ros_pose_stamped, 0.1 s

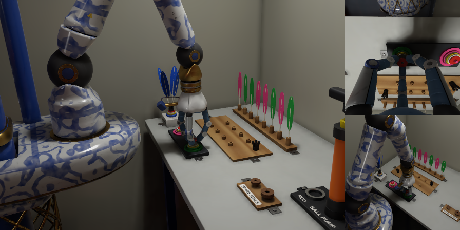R 376 -42 46, 0 0 -100, 60 80 0, 20, tips 0 -18 146, 15 9 147, -16 9 146. Base. Camera -19 -911 475, 34 88 -35, 92 -38 -6
pose: {position: {x: 0.3756, y: -0.0423, z: 0.0464}, orientation: {x: -0.316, y: -0.949, z: 0.001, w: 0.001}}
gripper: {position: 0.0199}
thumb: {thumb_x: 0.0000, thumb_y: -0.0182, thumb_z: 0.1465}
index: {index_x: 0.0154, index_y: 0.0089, index_z: 0.1470}
middle: {middle_x: -0.0156, middle_y: 0.0089, middle_z: 0.1465}
base: {forward: 0.0000, left: 0.0000, turn_left: 0.000}

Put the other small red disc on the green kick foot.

pose: {position: {x: 0.3756, y: -0.0423, z: 0.0431}, orientation: {x: -0.316, y: -0.949, z: 0.001, w: 0.001}}
gripper: {position: 0.0053}
thumb: {thumb_x: 0.0000, thumb_y: -0.0154, thumb_z: 0.1456}
index: {index_x: 0.0114, index_y: 0.0049, index_z: 0.1451}
middle: {middle_x: -0.0126, middle_y: 0.0069, middle_z: 0.1455}
base: {forward: -0.0001, left: 0.0000, turn_left: 0.000}
